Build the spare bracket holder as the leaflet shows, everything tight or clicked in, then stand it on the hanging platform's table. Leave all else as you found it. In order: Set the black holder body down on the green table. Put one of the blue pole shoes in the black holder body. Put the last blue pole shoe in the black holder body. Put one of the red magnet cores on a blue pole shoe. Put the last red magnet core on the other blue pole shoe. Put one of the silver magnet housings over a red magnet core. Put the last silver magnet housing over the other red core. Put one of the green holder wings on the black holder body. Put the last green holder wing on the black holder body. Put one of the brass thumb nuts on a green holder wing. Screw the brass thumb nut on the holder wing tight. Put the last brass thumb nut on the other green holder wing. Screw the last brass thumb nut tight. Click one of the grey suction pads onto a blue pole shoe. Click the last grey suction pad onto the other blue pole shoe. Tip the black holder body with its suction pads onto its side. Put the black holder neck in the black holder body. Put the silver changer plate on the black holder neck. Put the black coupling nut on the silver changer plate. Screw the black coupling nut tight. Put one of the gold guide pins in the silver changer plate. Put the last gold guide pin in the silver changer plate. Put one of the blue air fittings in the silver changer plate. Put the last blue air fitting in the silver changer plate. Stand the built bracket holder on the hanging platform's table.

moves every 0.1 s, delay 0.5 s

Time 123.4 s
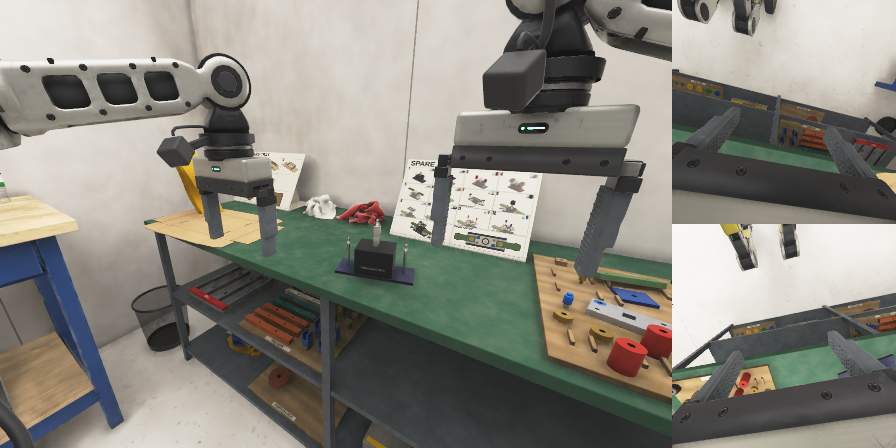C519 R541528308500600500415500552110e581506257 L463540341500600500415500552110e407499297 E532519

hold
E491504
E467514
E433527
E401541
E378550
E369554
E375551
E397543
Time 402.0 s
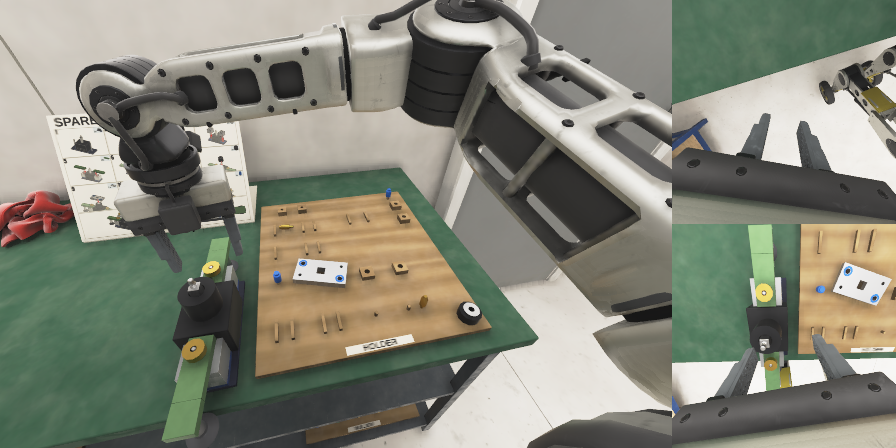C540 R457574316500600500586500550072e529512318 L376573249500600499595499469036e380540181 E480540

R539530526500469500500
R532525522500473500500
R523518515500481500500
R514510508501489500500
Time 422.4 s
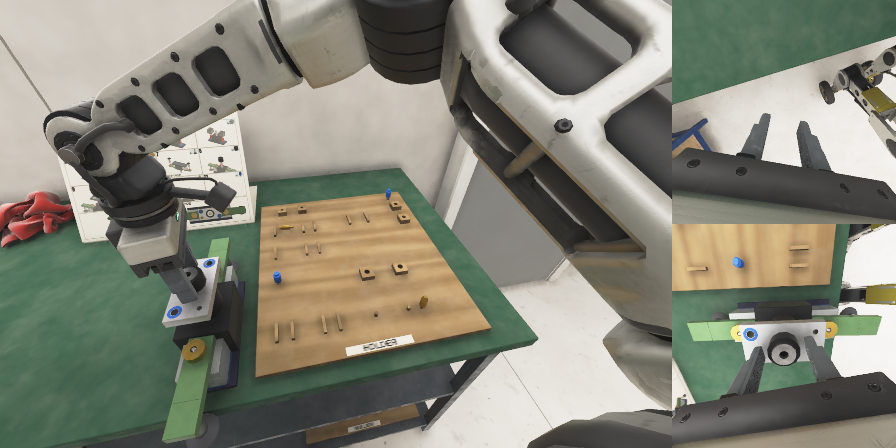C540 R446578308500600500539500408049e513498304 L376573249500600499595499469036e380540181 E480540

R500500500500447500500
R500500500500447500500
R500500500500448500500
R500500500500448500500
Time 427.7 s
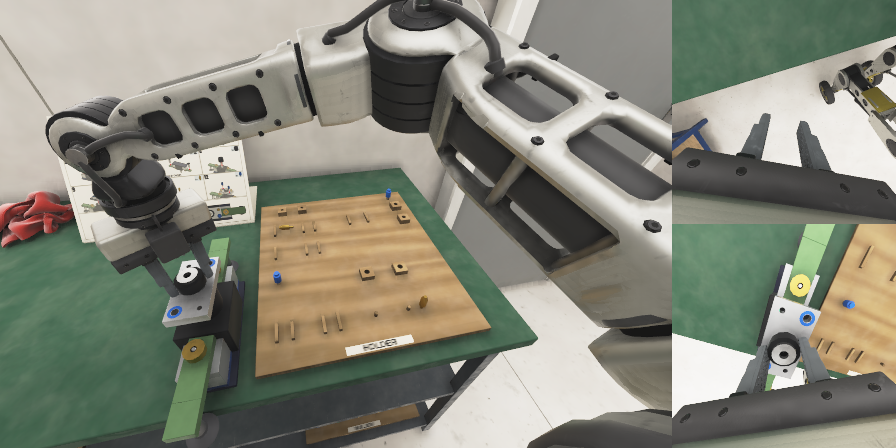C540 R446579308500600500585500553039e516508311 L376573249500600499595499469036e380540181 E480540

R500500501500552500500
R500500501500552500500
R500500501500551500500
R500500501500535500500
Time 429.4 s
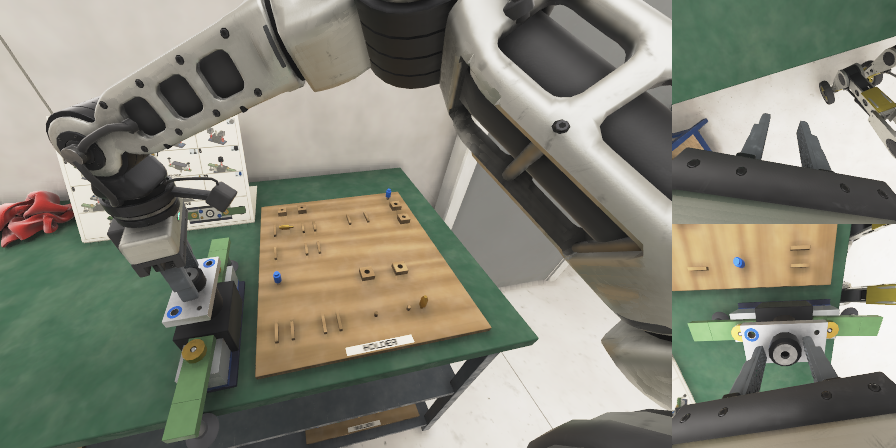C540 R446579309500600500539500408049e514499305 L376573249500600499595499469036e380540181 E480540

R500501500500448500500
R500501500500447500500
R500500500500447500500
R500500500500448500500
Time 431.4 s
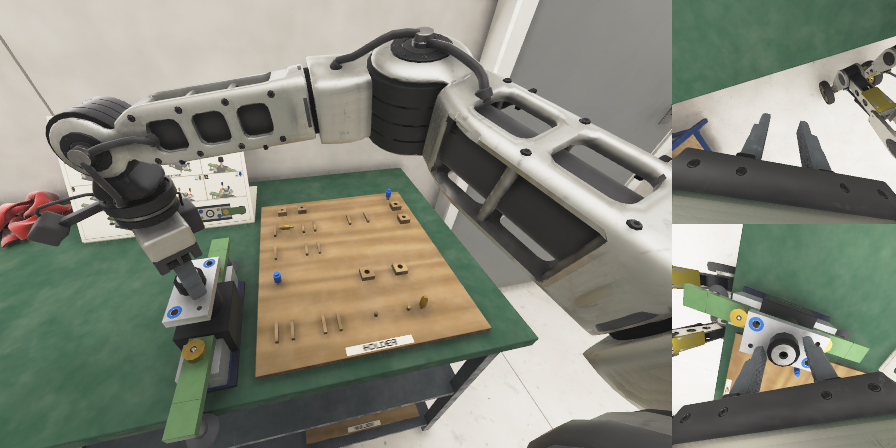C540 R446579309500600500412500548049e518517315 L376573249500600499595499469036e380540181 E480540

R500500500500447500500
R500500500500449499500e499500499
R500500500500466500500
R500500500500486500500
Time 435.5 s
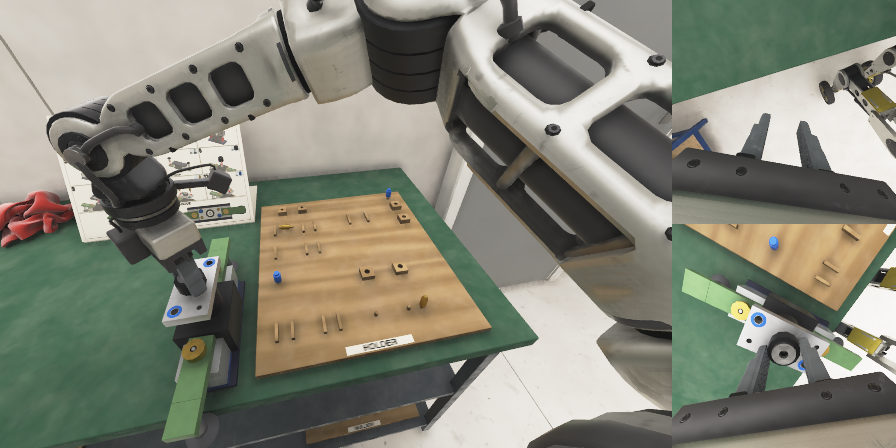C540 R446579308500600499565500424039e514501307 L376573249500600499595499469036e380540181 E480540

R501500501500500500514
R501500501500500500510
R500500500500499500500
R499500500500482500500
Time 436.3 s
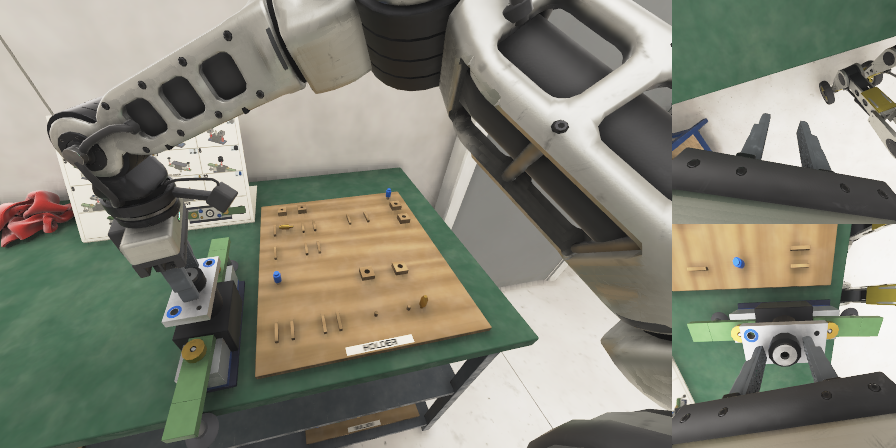C540 R446579309500600500543500409049e514499305 L376573249500600499595499469036e380540181 E480540

R500501500500447500500
R500501500500448500500
R500500500500448500500
R500500500500447500500
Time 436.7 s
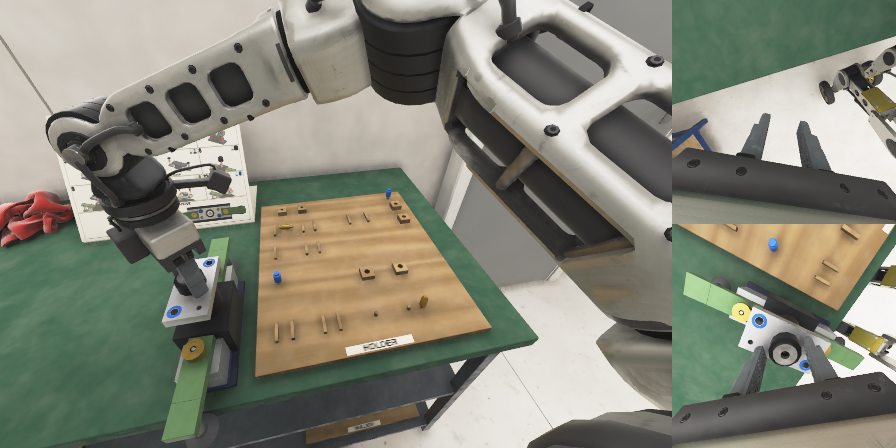C540 R446579309500600500589500454049e515504308 L376573249500600499595499469036e380540181 E480540

R500500500500447500500
R500500500500447500500e502505503
R500500500500448501500
R500500500500448501500
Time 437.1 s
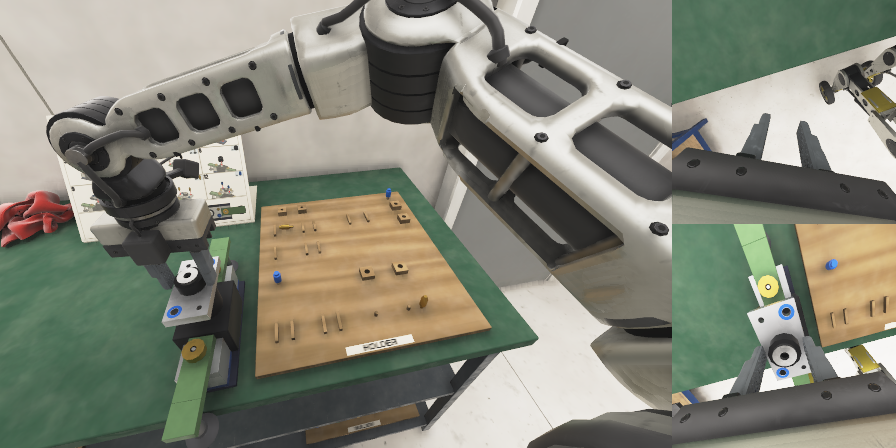C540 R446579309500600500591500541049e516508311 L376573249500600499595499469036e380540181 E480540

R500500500500447500500
R500500500500447500500
R500500500500448500500
R500500500500448500500
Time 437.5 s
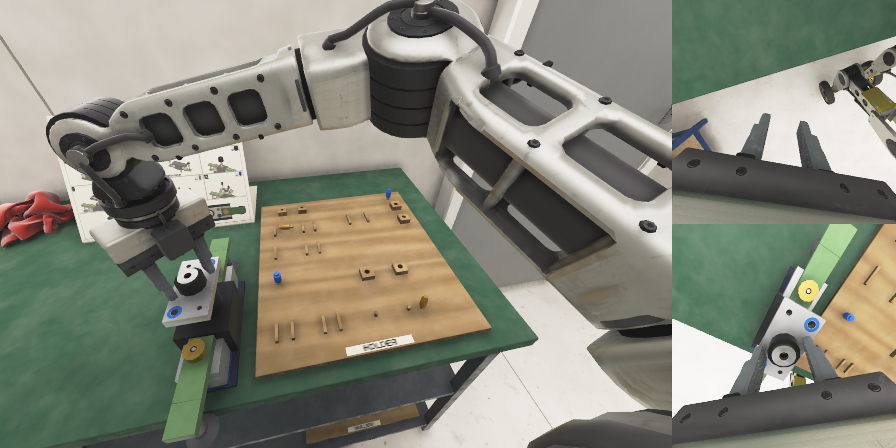C540 R446579309500600500533500594049e517512313 L376573249500600499595499469036e380540181 E480540

R500500500500447500500
R500500500500447500500
R500501500500447500500
R500500500500447500500
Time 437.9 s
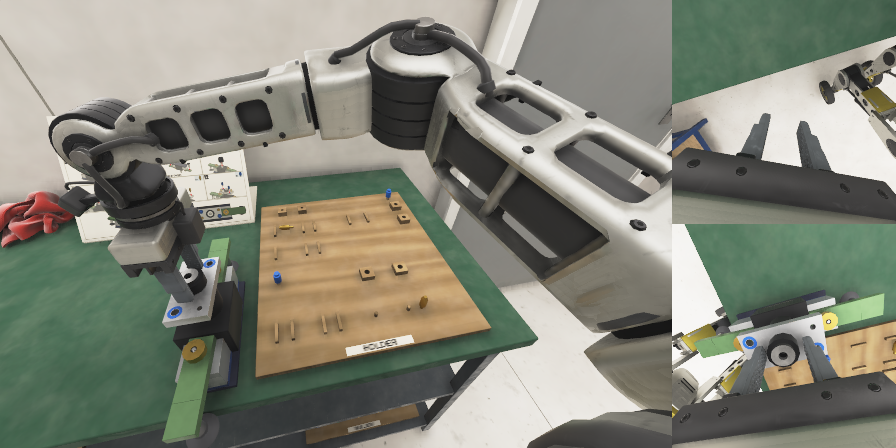C540 R446579309500600500455500589049e517515314 L376573249500600499595499469036e380540181 E480540

R500500500500448500500
R500500500500448500500e500501500
R500500500500447500500
R500500500500447500500
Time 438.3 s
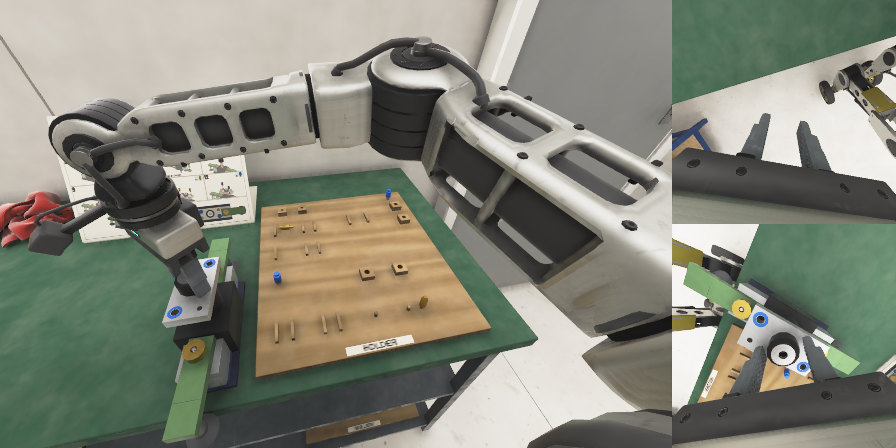C540 R446579309500600500404500529049e518519315 L376573249500600499595499469036e380540181 E480540

R500500500500449500500
R500500500500466500500
R500500500500486500500
R500500500
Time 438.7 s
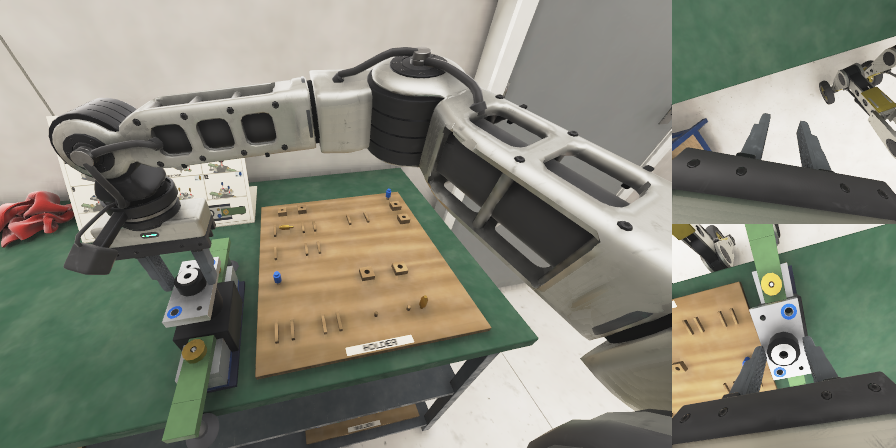C540 R446579309500600500408500460049e518520315 L376573249500600499595499469036e380540181 E480540

hold
R500500500500501500483
hold
hold
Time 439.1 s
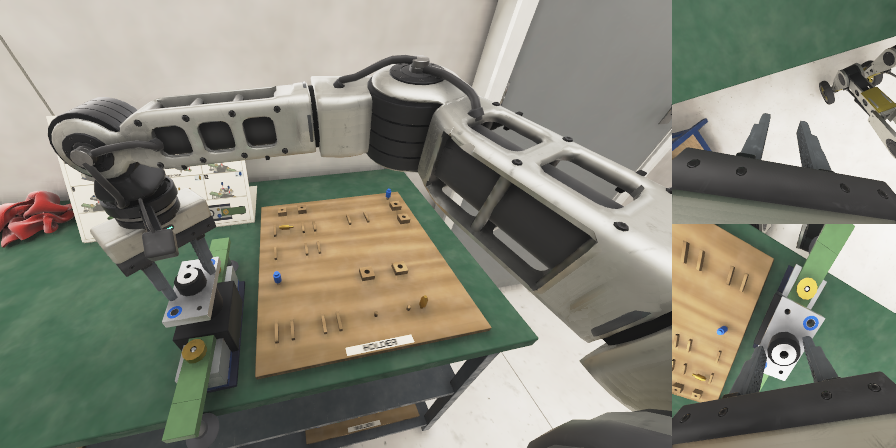C540 R446579309500600500440500420049e518521315 L376573249500600499595499469036e380540181 E480540

hold
R500500500500502500500
R500500500500518500492
R500500500500539500500
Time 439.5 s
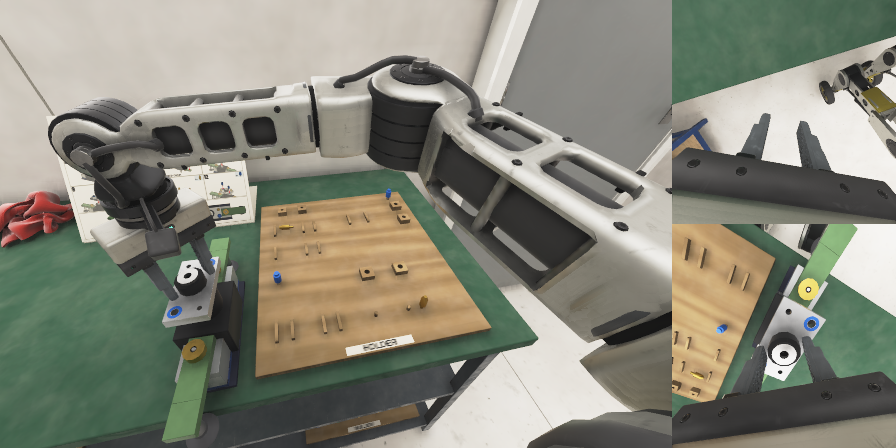C540 R446579309500600500440500420039e518521315 L376573249500600499595499469036e380540181 E480540

R500500500500550500500
R500500500500552500500
R500500500500553500500
R500500500500553500500
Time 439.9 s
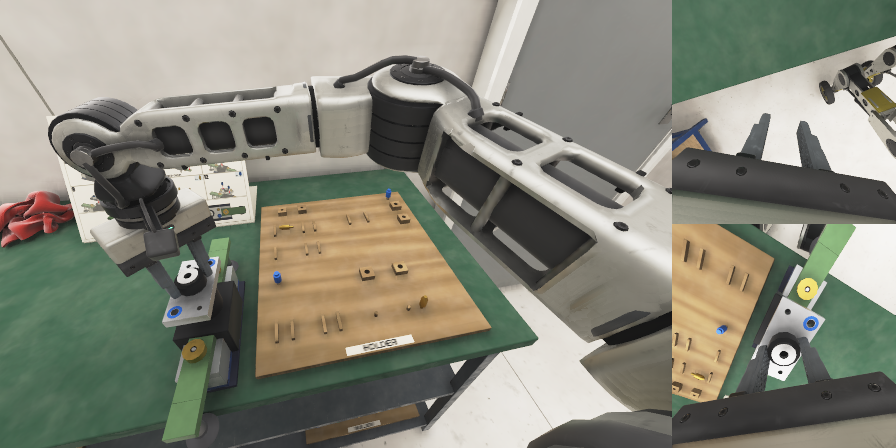C540 R446579309500600500431500428039e518521315 L376573249500600499595499469036e380540181 E480540

R500500500500553500500e499492498
R499500500500553500500
R499500500500553500500
R499500500500553500500
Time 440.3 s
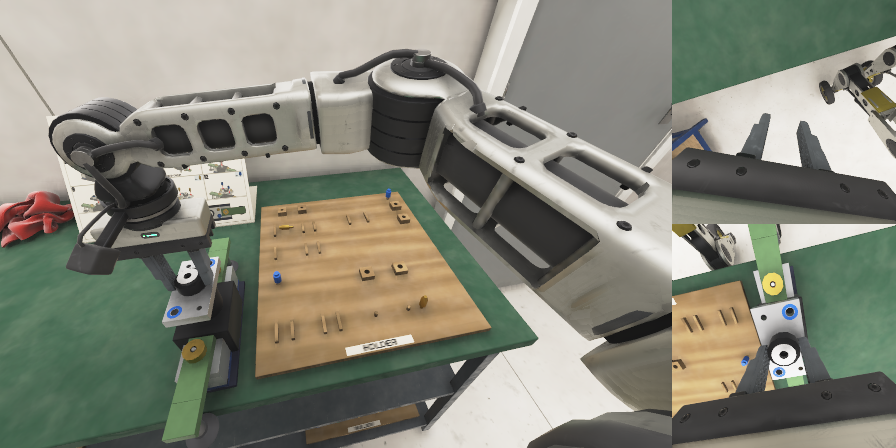C540 R446579309500600500400500498039e518520315 L376573249500600499595499469036e380540181 E480540

R499500500500552500500
R499500500500552500500
R499500500500553500500e497490496
R499500501500553500500
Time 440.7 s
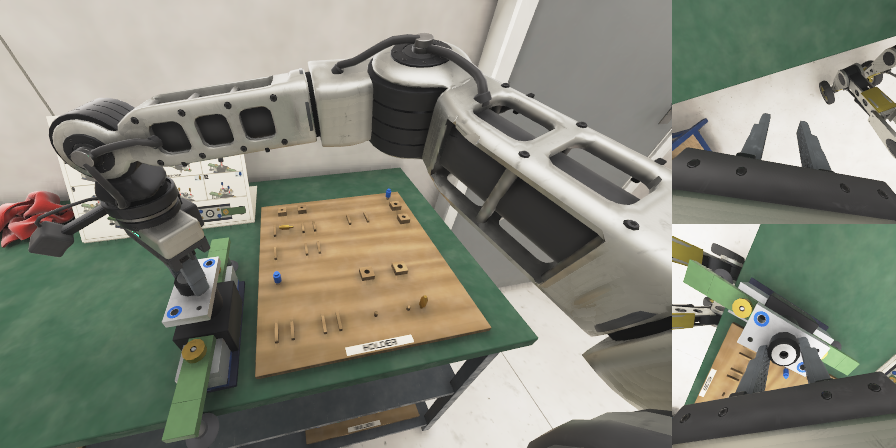C540 R446579309500600500437500577039e517517314 L376573249500600499595499469036e380540181 E480540

R499500501500553500500
R499500501500553500500
R499500501500553500500
R499500501500553500500
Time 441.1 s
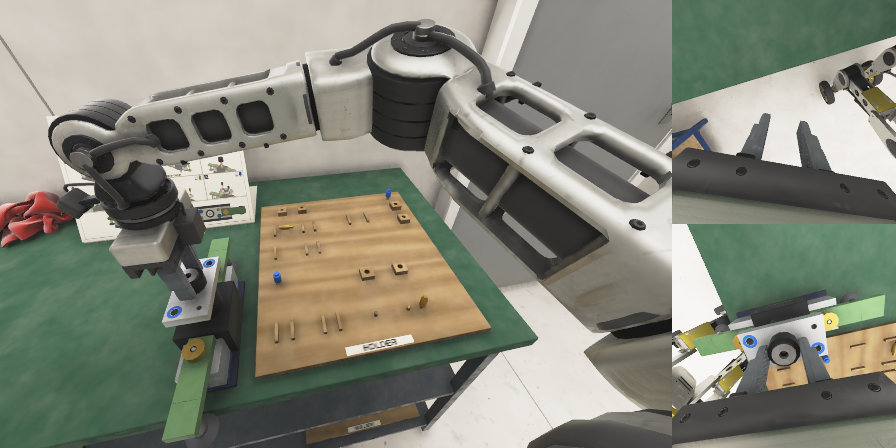C540 R446579309500600500501500600039e517513313 L376573249500600499595499469036e380540181 E480540

R499500501500553500500
R499500501500553500500
R499500501500553500500
R499500501500553500500e497488493
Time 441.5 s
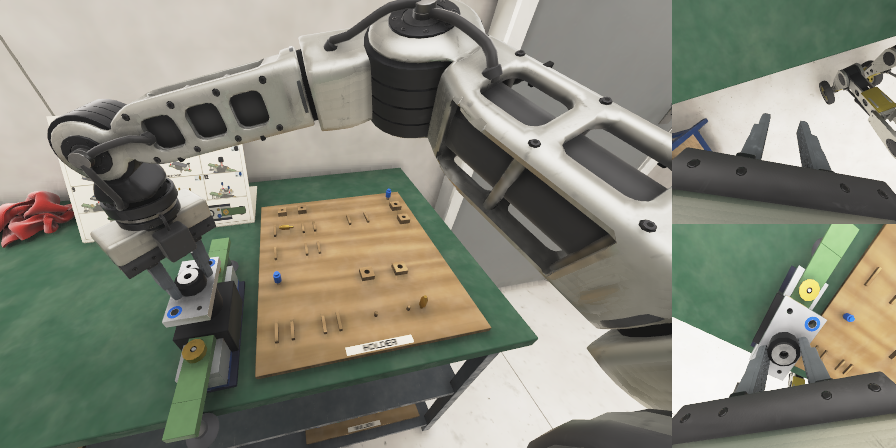C540 R446579308500600500580500560039e517510312 L376573249500600499595499469036e380540181 E480540

R499500501500553500500
R500500501500553500500
R500500501500553500500
R500500501500551500500
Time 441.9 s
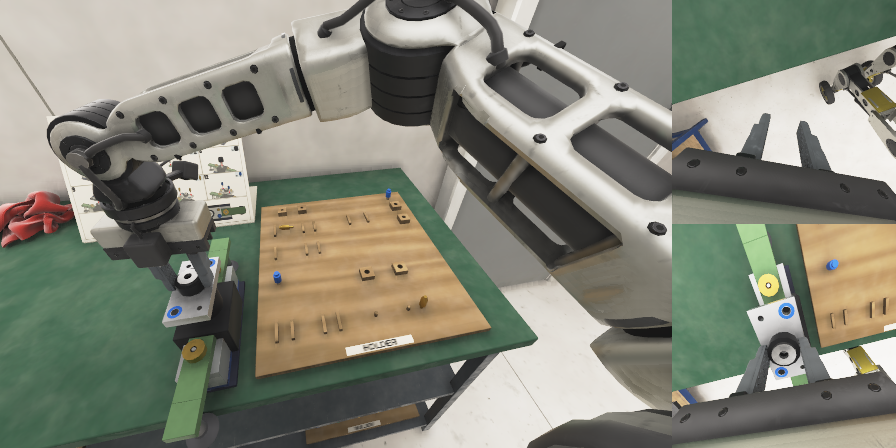C540 R446579308500600500600500494039e516507310 L376573249500600499595499469036e380540181 E480540

R500500501500534500500
R500500501500514500500
hold
hold
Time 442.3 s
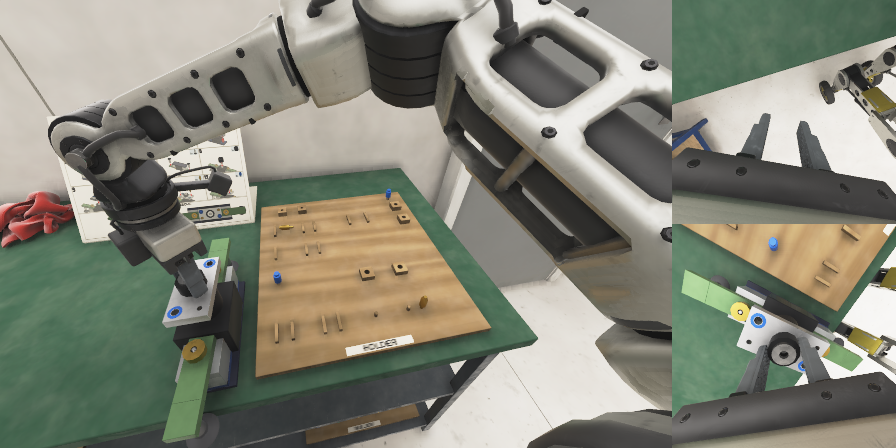C540 R446580308500600500557500418039e514502307 L376573249500600499595499469036e380540181 E480540

R500500501500499500514
R500500501500499500510
hold
hold
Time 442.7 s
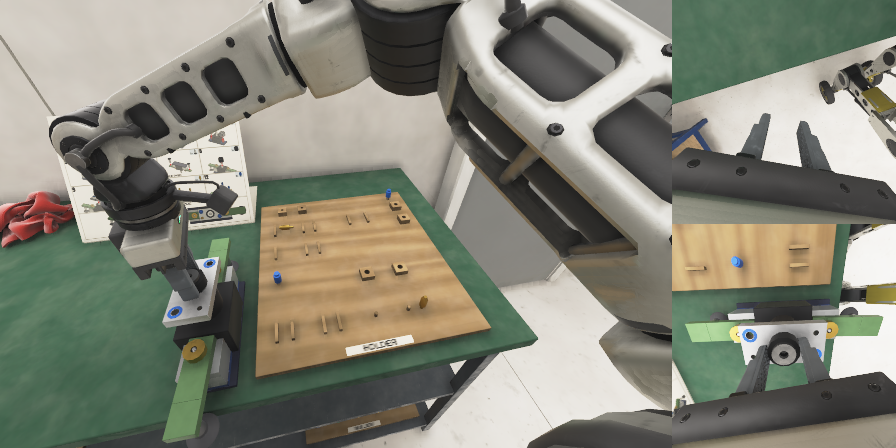C540 R446580308500600500538500407039e514500306 L376573249500600499595499469036e380540181 E480540

R500500499500498500500
R500500500500482500500
R500500500500461500500
R500500500500450500500
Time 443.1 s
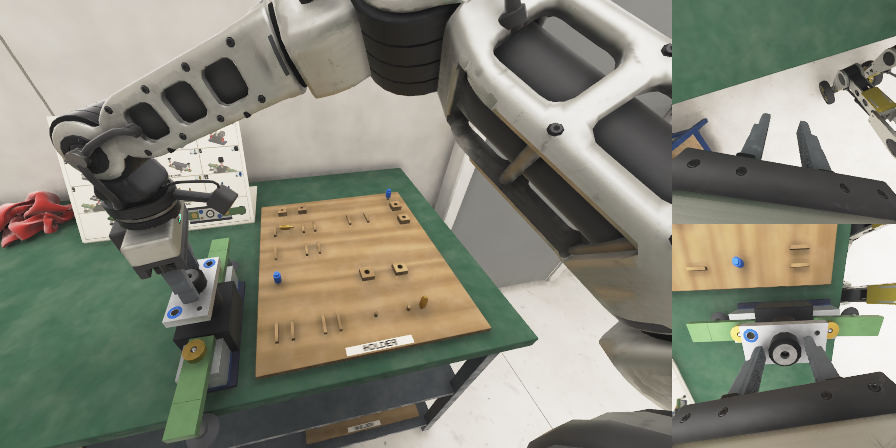C540 R446580309500600500538500408049e514500306 L376573249500600499595499469036e380540181 E480540

R500500500500448500500
R500500500500447500500
R500500500500447500500
R500500500500448500500
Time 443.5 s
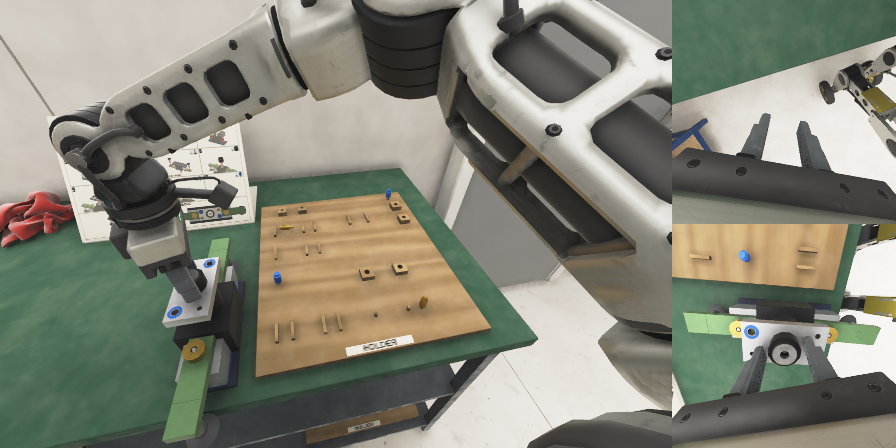C540 R446580309500600500571500430049e514502307 L376573249500600499595499469036e380540181 E480540

R500500500500448500500
R500500500500447501500
R500501500500447501500
R500501500500447500500
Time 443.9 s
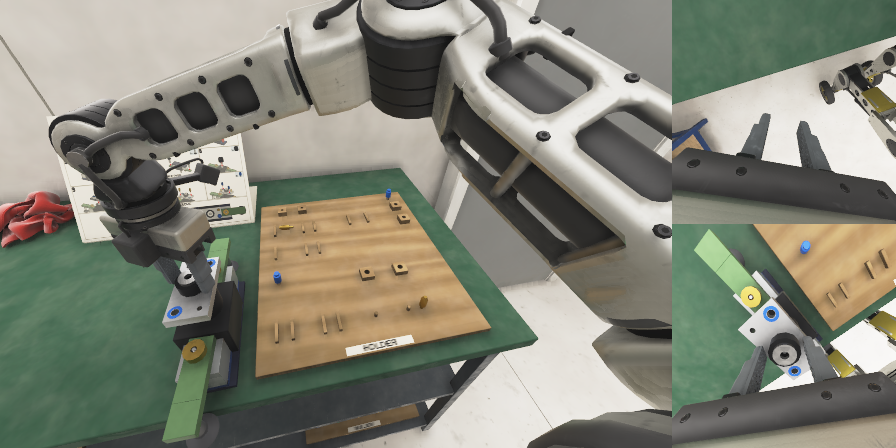C540 R446579309500600500600500502049e516507310 L376573249500600499595499469036e380540181 E480540

R500500500500447500500
R500499500500448500500e502505502
R500500500500448500500
R500500500500447500500
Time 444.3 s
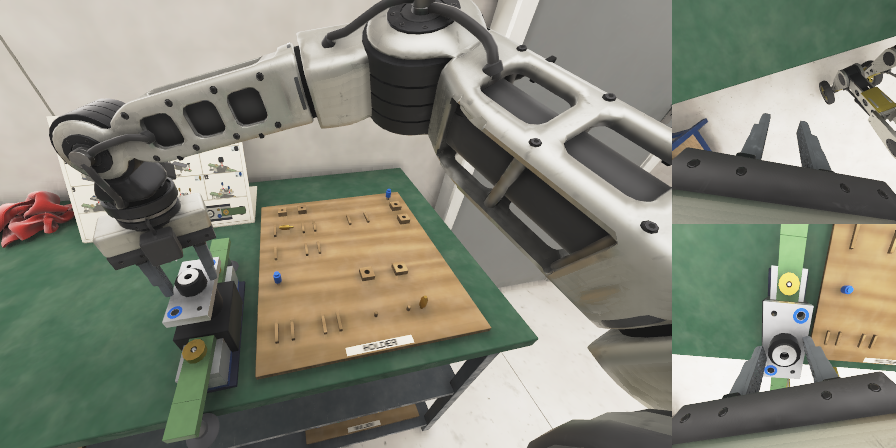C540 R446579309500600500575500567049e517511312 L376573249500600499595499469036e380540181 E480540

R500501500500447500500
R500501499500447501500
R500500500500448500500
R500500500500448500500
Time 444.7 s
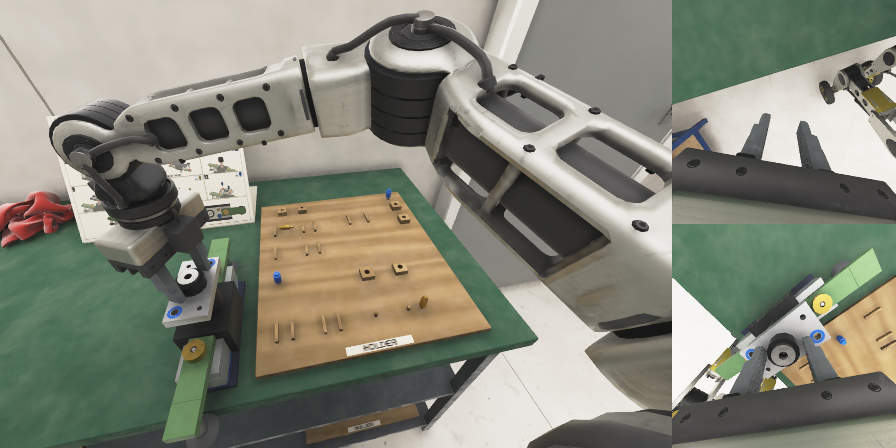C540 R446579309500600500504500600049e517514313 L376573249500600499595499469036e380540181 E480540

R500500500500447500500
R500500500500447500500
R500500500500448500500e499501500
R500500500500448500500
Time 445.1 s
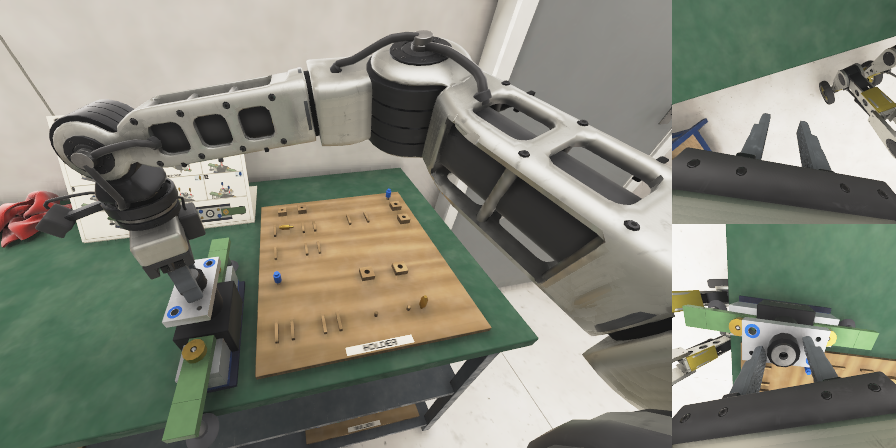C540 R446579309500600500424500565049e517517315 L376573249500600499595499469036e380540181 E480540

R500500500500447500500
R500500500500447500500
R500500501500449500500
R500500500500465500500
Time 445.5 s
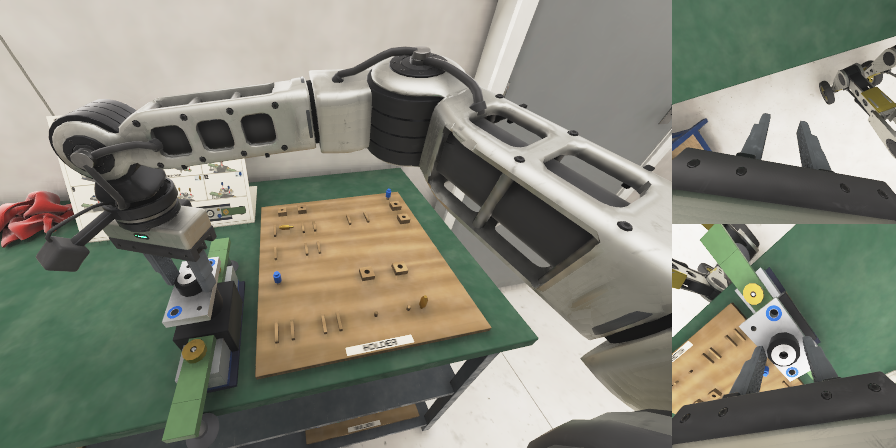C540 R446579309500600500400500490049e518519315 L376573249500600499595499469036e380540181 E480540

hold
R500500500500498500500
hold
R500500500500500500483
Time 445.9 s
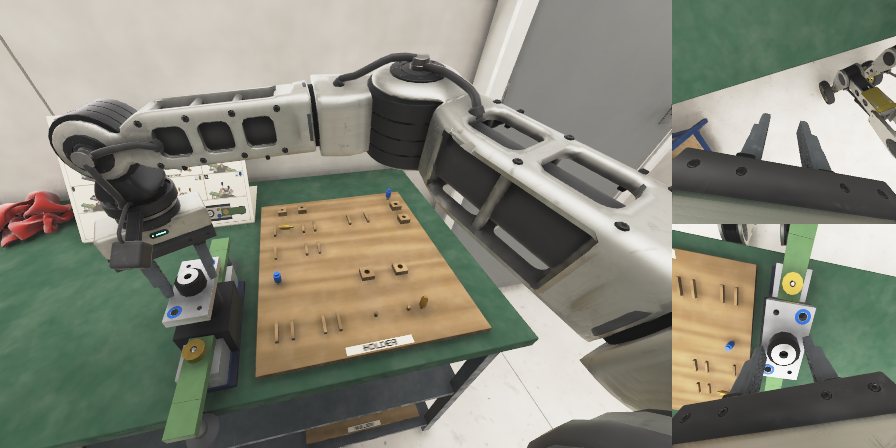C540 R446579309500600500430500428049e518521315 L376573249500600499595499469036e380540181 E480540

hold
hold
hold
R500500500500502500492
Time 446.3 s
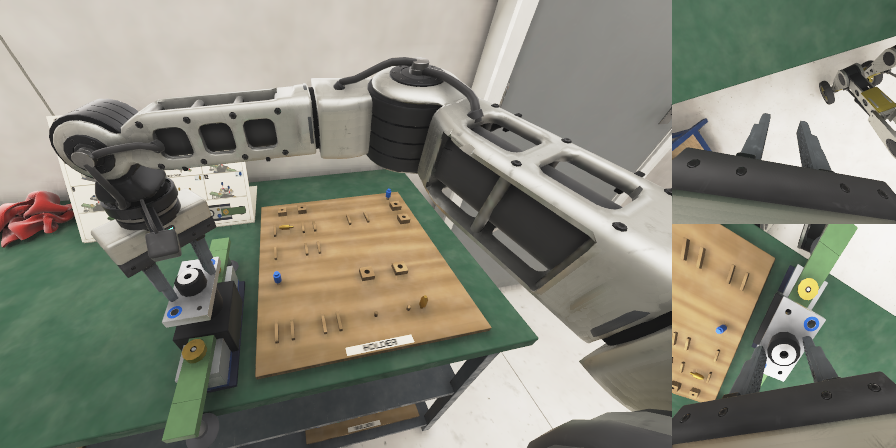C540 R446579309500600500439500420048e518522316 L376573249500600499595499469036e380540181 E480540

R500500500500518500500
R500500500500539500500
R500500500500550500500
R500500500500552500500
R500500500500553500500
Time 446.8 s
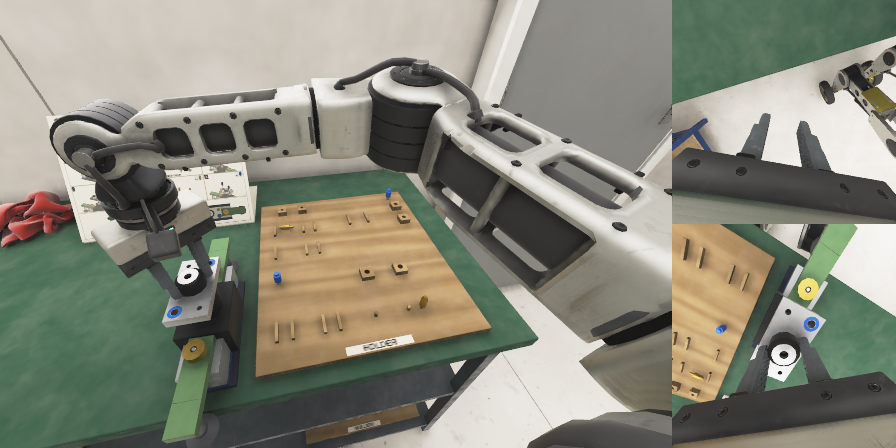C540 R446579309500600500439500421039e518522316 L376573249500600499595499469036e380540181 E480540

R500500500500553500500e499492498
R500500500500553500500
R499500500500553500500
R499500500500552500500
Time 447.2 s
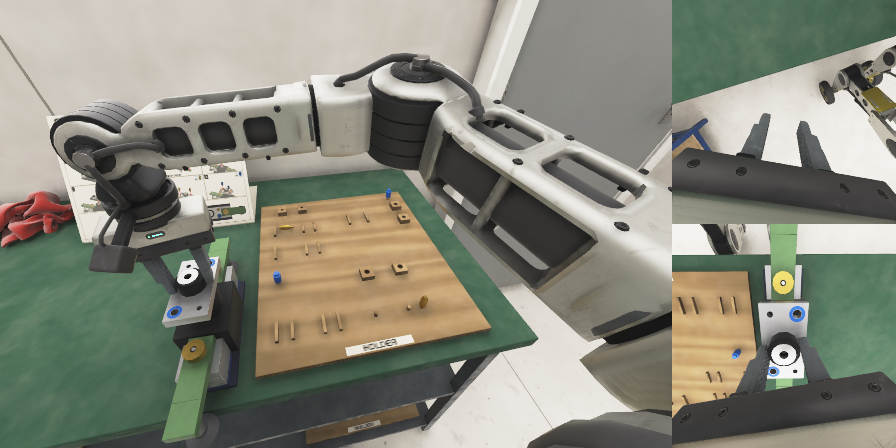C540 R446579309500600500401500487039e518520315 L376573249500600499595499469036e380540181 E480540

R499500500500552500500
R499500500500553500500
R499500500500553500500
R499500500500553500500
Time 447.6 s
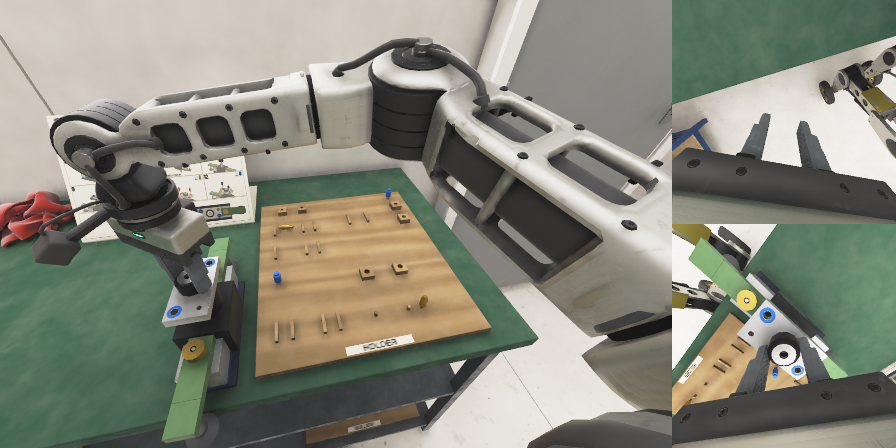C540 R446579309500600500422500563039e518517315 L376573249500600499595499469036e380540181 E480540

R499500500500553500500e498492497
R499500501500552500500
R499500501500552500500
R499500501500553500500
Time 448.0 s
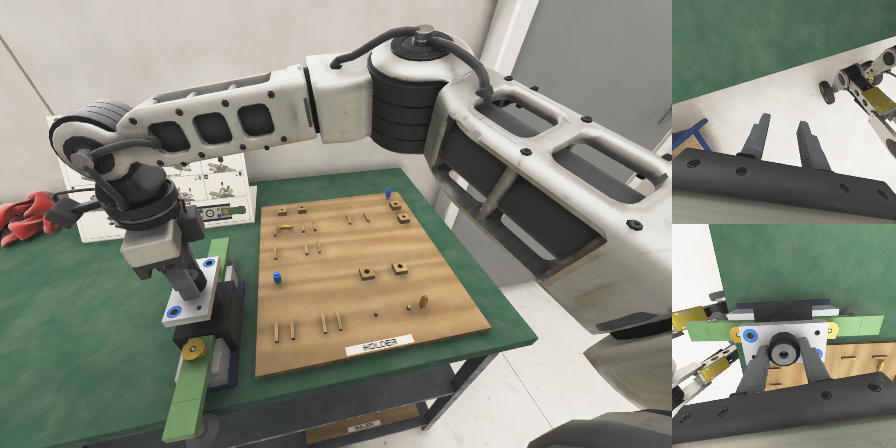C540 R446579309500600500491500600039e517515314 L376573249500600499595499469036e380540181 E480540

R499500501500553500500e498490495
R499500501500553500500
R499500501500553500500
R499500501500553500500
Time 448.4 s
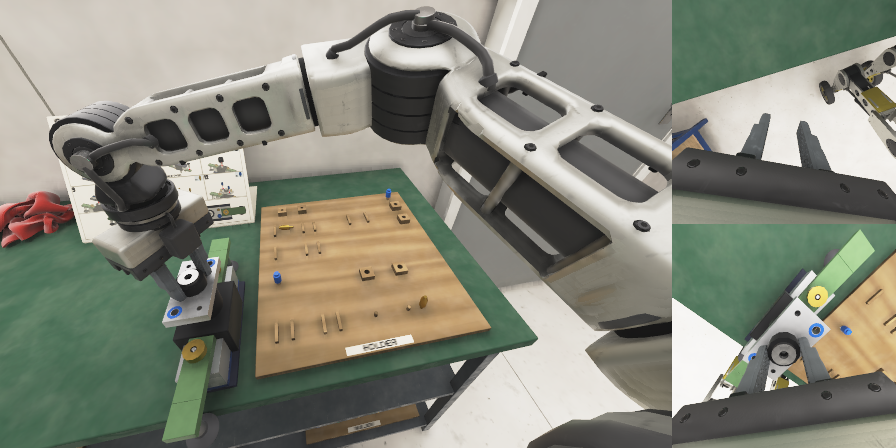C540 R446580308500600500565500576039e517512313 L376573249500600499595499469036e380540181 E480540

R499500501500553500500
R499500501500553500500
R500500501500553500500
R499500501500554500504
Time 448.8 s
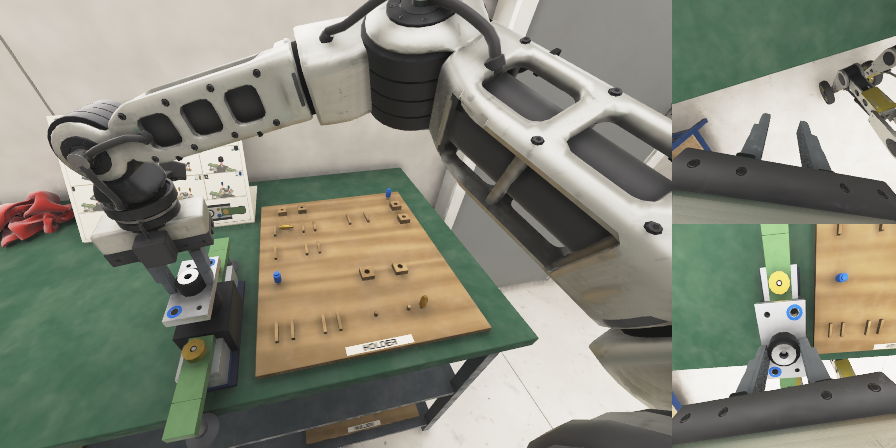C540 R446580308500600500599500515039e516508311 L376573249500600499595499469036e380540181 E480540

R499500500500554500500
R499500500500537500500
R499500501500515500500
hold
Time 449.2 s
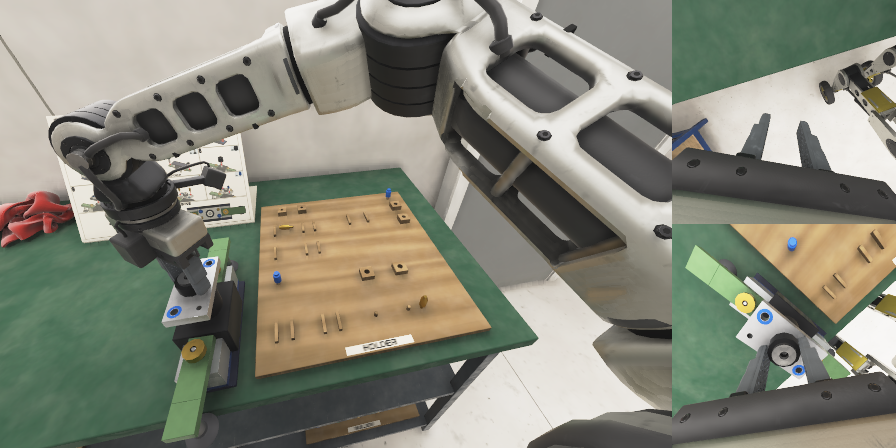C540 R446580309500600500581500441039e515504309 L376573249500600499595499469036e380540181 E480540

hold
hold
hold
R500500501500502500515
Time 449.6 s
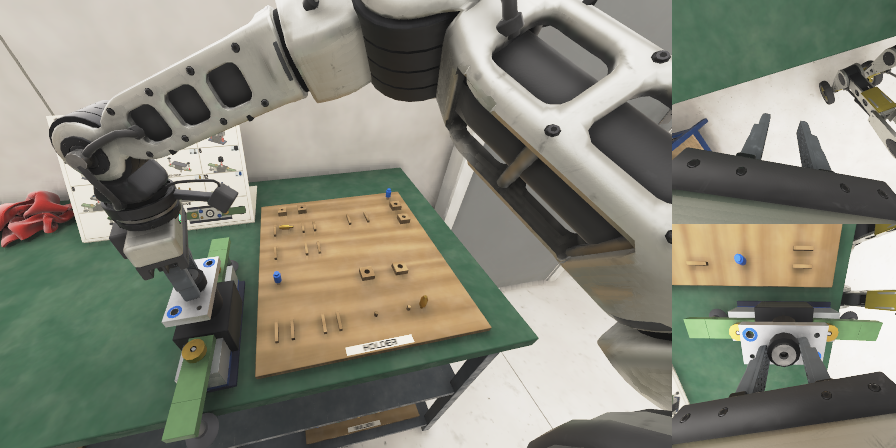C540 R446580309500600500541500409039e514501307 L376573249500600499595499469036e380540181 E480540

R500500501500502500510
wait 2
R500500499500492500500
R500500499500471500500
R500500500500455500500
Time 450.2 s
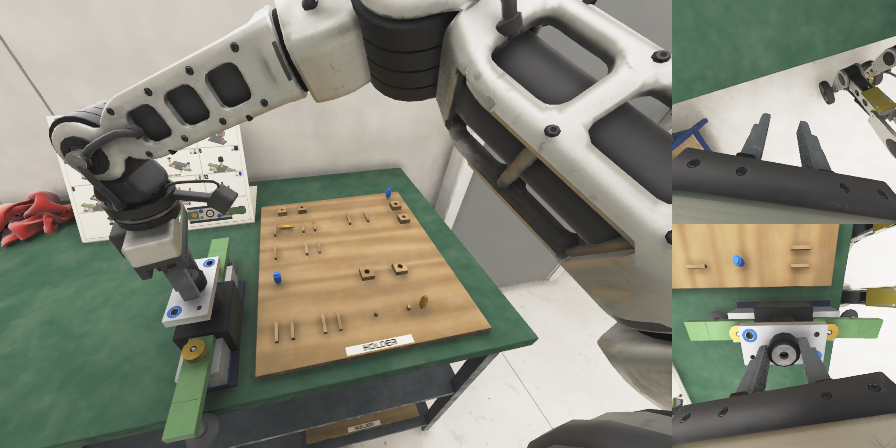C540 R446580309500600500540500408052e514501307 L376573249500600499595499469036e380540181 E480540

R500500501500450500500
R500500500500449500500e502506504
R500500500500449501500
R500500500500449501500
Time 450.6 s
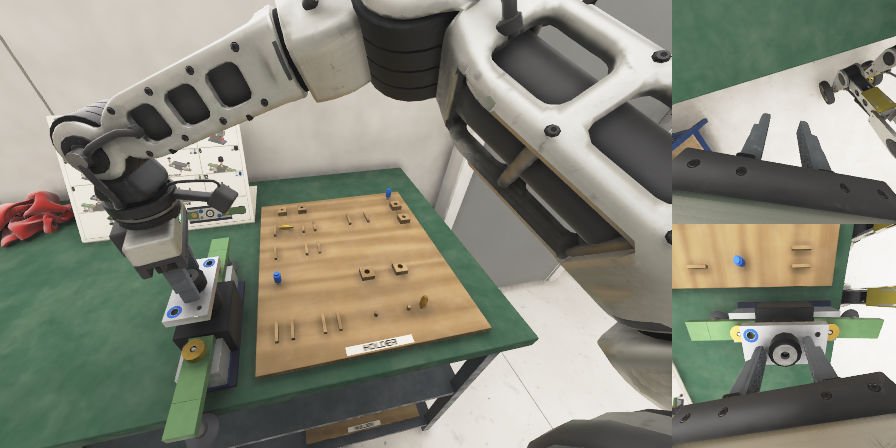C540 R446580309500600500549500413049e515502307 L376573249500600499595499469036e380540181 E480540

R500500500500448500500
R500500500501456500500
R500500500501477500500
R500500499500494500500
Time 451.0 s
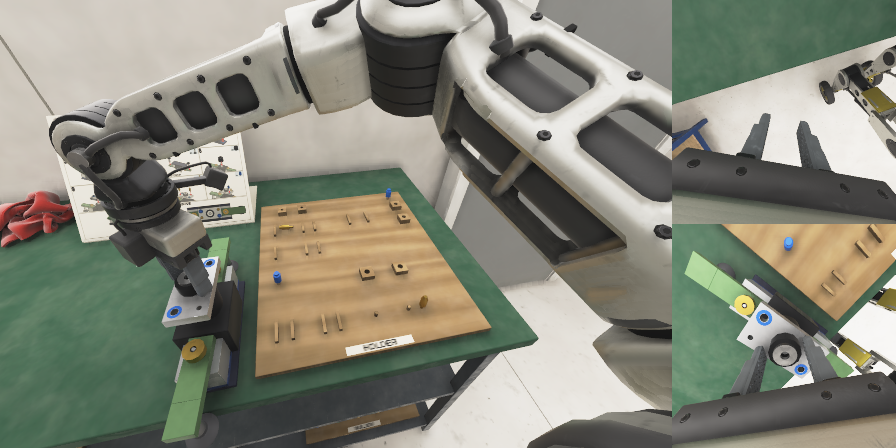C540 R446580309500600499598500480049e516506310 L376573249500600499595499469036e380540181 E480540

hold
hold
R500500501500500500483
hold
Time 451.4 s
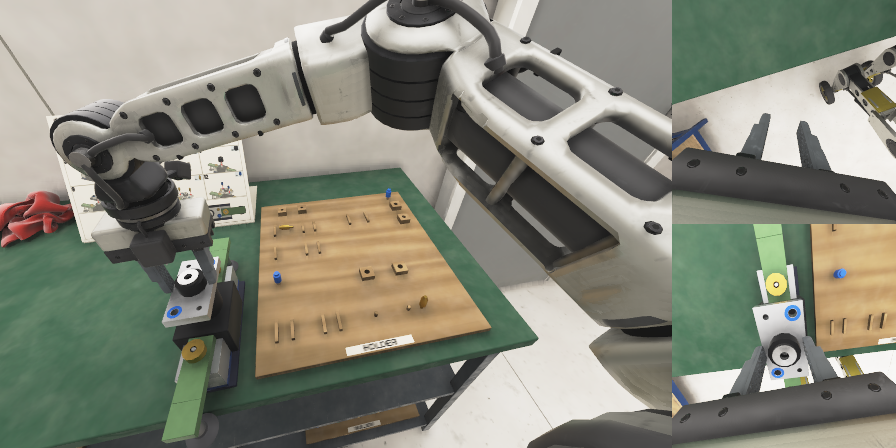C540 R446580309500600500593500538049e516509312 L376573249500600499595499469036e380540181 E480540

hold
hold
R500500500500508500500
R500500500500529500500
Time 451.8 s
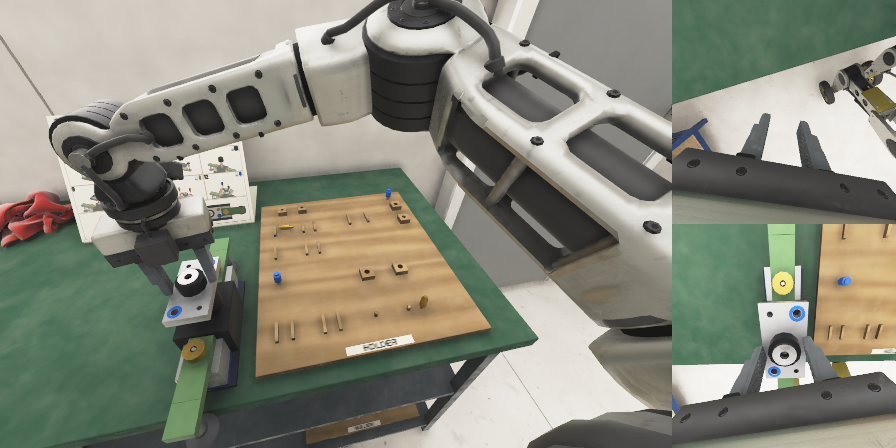C540 R446579309500600500592500540039e516509312 L376573249500600499595499469036e380540181 E480540

R500500500500546500500
R500500500500552501500
R499500500500544500500
R499500499500525500500
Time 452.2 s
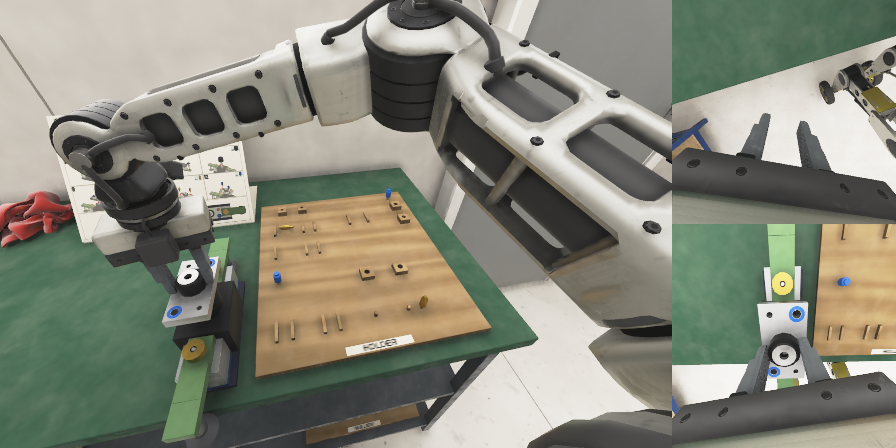C540 R446579309500600500593500536039e516509311 L376573249500600499595499469036e380540181 E480540

hold
hold
R499500501500501500514
R499500501500501500509
